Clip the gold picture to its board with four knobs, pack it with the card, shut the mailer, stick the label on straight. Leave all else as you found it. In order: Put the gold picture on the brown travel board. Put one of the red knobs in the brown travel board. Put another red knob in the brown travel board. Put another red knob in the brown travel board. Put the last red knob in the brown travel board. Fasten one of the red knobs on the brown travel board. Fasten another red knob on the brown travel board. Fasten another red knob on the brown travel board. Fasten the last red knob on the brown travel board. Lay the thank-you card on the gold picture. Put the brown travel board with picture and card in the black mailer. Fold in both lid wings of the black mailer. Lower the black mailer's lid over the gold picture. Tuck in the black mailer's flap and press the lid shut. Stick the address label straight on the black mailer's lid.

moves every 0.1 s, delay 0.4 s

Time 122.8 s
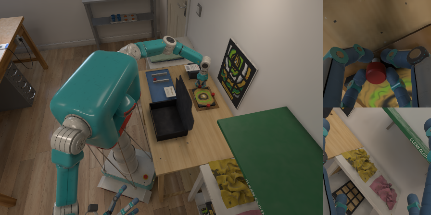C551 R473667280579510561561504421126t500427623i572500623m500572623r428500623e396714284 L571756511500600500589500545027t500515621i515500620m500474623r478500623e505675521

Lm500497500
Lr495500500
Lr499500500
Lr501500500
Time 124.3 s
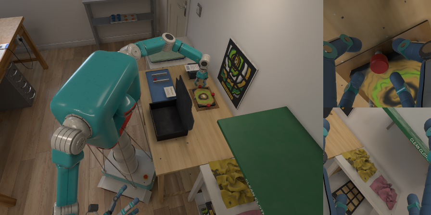C551 R473667280579510561561505421126t500427623i572500623m500572623r428500623e396714284 L569750512502600502589497546052t500533623i533500623m500467623r467500623e502670526

L452487514503491494500
L452489514502491496500
L452491514501491497500
L451493513500491498500
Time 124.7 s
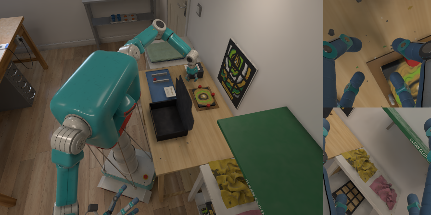C551 R473667280579510561561504421126t500427623i572500623m500572623r428500623e396714284 L551742518515598511581482556052t500533623i533500623m500467623r467500623e486654539

L451496512500492499500
L451498511499492501500
L451501509498491502500
L451505506497492503500
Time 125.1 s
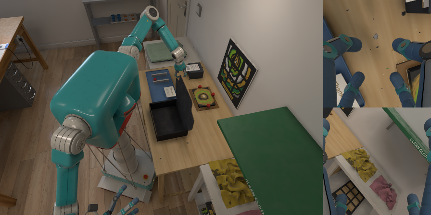C551 R473667280579510561561504421126t500427623i572500623m500572623r428500623e396714284 L530737525520596517571473565052t500533623i533500623m500467623r467500623e475634540

L451509503496493505500
L452512501496493506500
L453515498495493506500
L457516496494494506500
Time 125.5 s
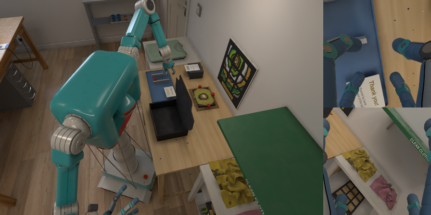C551 R473667280579510561561504421126t500427623i572500623m500572623r428500623e396714284 L508736529518597519562474574052t500533623i533500623m500467623r467500623e470621537

L474510497496496504500
L491502499499499502500
L499499500
hold
